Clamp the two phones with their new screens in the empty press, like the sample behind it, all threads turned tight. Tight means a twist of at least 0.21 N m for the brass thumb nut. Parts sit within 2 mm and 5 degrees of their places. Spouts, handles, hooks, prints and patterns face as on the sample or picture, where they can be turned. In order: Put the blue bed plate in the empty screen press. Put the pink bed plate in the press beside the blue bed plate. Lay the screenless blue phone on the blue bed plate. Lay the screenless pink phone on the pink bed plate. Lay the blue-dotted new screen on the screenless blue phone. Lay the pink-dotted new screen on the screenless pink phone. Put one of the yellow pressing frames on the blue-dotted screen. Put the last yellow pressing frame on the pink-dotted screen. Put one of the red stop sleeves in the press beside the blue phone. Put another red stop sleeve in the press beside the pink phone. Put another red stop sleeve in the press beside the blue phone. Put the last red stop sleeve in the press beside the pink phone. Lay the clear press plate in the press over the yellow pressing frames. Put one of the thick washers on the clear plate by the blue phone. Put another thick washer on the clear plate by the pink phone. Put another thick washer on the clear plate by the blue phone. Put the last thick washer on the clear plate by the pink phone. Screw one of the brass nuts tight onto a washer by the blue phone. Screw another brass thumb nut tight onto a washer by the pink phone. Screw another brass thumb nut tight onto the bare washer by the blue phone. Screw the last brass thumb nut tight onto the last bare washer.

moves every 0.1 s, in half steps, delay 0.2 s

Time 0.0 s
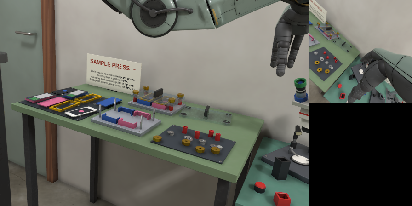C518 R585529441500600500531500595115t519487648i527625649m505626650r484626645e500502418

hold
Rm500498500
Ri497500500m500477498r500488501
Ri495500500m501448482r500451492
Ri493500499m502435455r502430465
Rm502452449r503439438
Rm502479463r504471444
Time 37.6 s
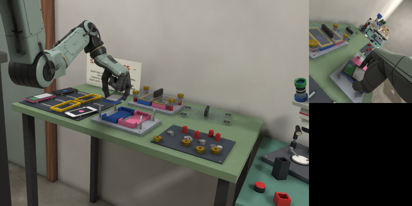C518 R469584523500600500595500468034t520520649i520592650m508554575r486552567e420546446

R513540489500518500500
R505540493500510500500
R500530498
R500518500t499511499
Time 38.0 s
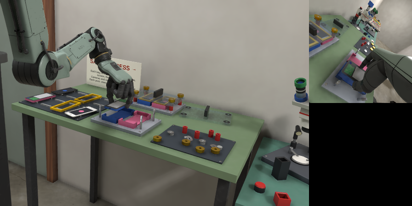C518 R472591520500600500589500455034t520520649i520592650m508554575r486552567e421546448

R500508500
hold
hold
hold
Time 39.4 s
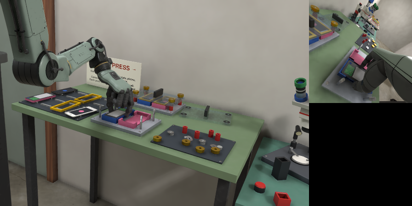C518 R472599520501600499588499453034t519520649i520592650m508554575r486552567e421546448

hold
R498502500t500505499i500495499
R496502502t499500500i500499500
Rt499499500i500501500
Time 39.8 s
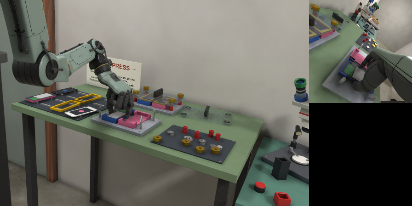C518 R472600520501600499588499453034t519520649i520592650m508554575r486552567e421546448

R498498500
R498482500t500498500
R498462500t500498500i501500500
R494446503500492500500t500495500i500503500
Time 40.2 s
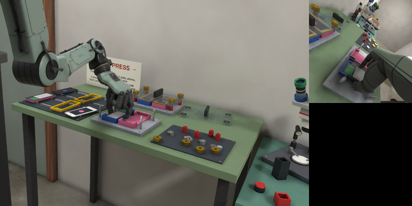C518 R472600520501600499588499453036t519519649i519594650m508554575r486552567e421546448

R490442505500480500500t500496500m500500501r500499501
R485454506500472500500t501498500m500499506r500498506
R479468508500468500500m500498509
R471480513500464500500m500498509r500499506
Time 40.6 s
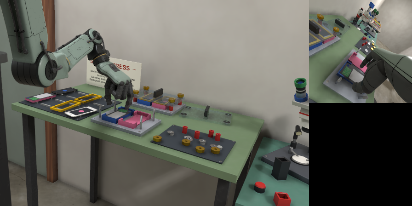C518 R470590521501600499591499460041t518515649i520597650m508554576r486552567e420546447

R467490514500464500500m500500507r500499506
R466494516500464500500m500500505r500499506
R466496516500464500500
R464498516500464500500m500500502
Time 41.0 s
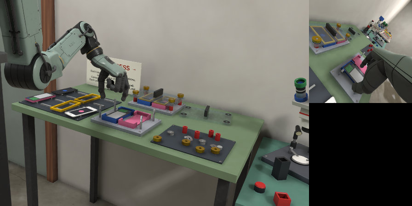C518 R464584523501600499599499485041t520515649i519597650m508552586r486549575e418547441

R464502516500464502500
R462502516500464502500
R462502516500464502500
R462502516500466502500
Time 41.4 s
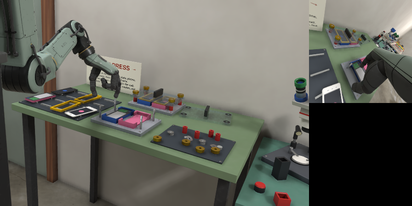C518 R456584527501600499599499514041t520515649i519597650m508552589r486549579e416548436

R464502516502466500500
R464504516502464500500
R464504516500464502500
R464504516500464502500
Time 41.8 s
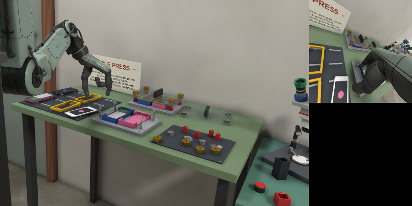C518 R448584530501600499592499540041t520515649i519597650m508552589r486549579e416548431

R462504516502464502500
R462504516502464502500
R464504516500464500500
R464504516500464500500
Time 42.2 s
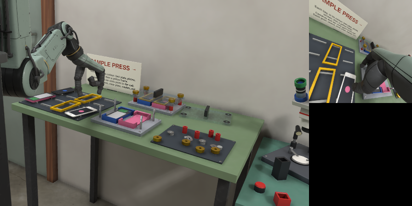C518 R439585534501600500577499564041t520515649i519597650m508552589r486549579e415548427

R464504516500464502500
R464504516500466502500
R464506516500466502500
R464506516500464502500
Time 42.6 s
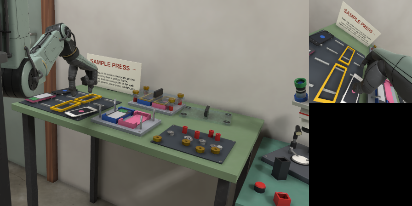C518 R430586537501600500556500583041t520515649i519597650m508552589r486549579e415548426

R464504518502464502500
R464504518502464502500
R464504516500464502500
R464504516500464502500
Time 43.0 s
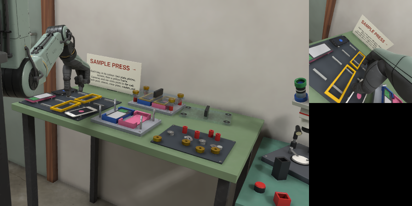C518 R421588542501600500528500596041t520515649i519597650m508552589r486549579e415548427

R464504516500464500500
R462504516500464502500
R462504516500466502500
R464504518500466502500
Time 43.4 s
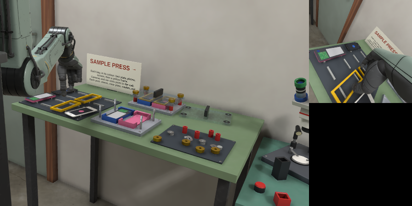C518 R414588545501600500503500600041t520515649i519597650m508552589r486549579e415548430

R464504518500464502500
R464504516500464502500
R464504516500464502500
R464504516500464500500
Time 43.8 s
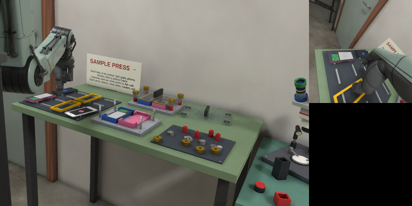C518 R404590549500600500472500596041t520515649i519597650m508552589r486549579e415547437

R464504516500464500500
R464504516500464502500
R462506516500464502500
R462504518500466502500
